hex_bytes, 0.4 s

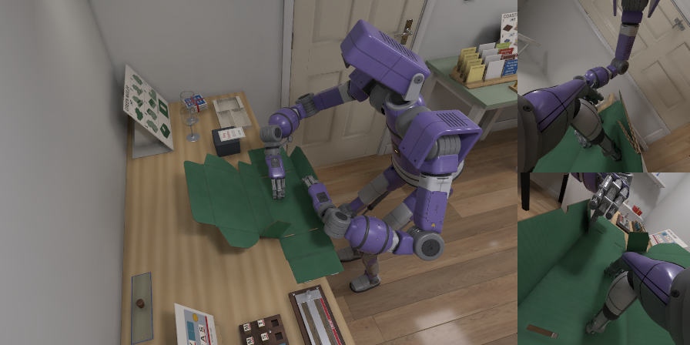R 59 1005 912, -1 100 -3, 17 -3 -99, 96, tips 15 -12 122, 21 105 125, 4 107 125, -13 107 122. L 187 944 810, -18 77 61, 21 64 -74, 96, tips 15 11 123, 21 -105 124, 4 -106 125, -12 -107 122. Base. Camera 1820, -2 71 70, 100 2 0

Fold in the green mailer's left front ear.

8008008008008008001748008008008008008008008008008008008007C681C7D37FF7EE7D90008078117F5800800800800800800800800800800800800
